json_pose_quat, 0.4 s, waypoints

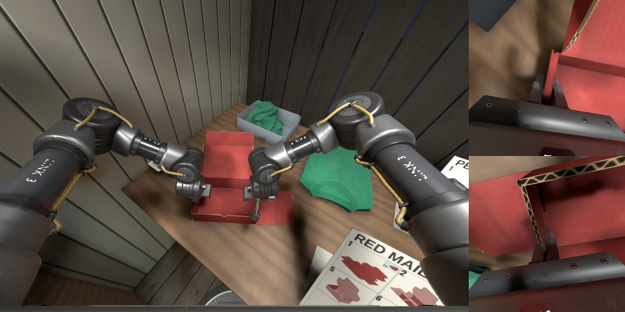R 479 -87 21, 31 0 -95, 1 100 0, 2. L 506 146 26, 42 6 -90, -6 -99 -10, 15. Base. Head 0 48. Camera 127 0 663, 68 0 -74, 0 -100 0
{"right": {"position": [0.479, -0.087, 0.021], "rotation": [0.158, 0.003, 0.987, -0.001], "gripper": 0.002}, "left": {"position": [0.506, 0.146, 0.026], "rotation": [0.041, -0.975, 0.041, -0.214], "gripper": 0.015}, "base": [0.000, 0.000, 0.000], "head": [0.000, 0.831]}

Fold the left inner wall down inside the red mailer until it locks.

{"right": {"position": [0.480, -0.087, 0.019], "rotation": [0.157, 0.002, 0.988, -0.001], "gripper": 0.000}, "left": {"position": [0.507, 0.145, 0.019], "rotation": [-0.002, -0.967, 0.030, -0.253]}}
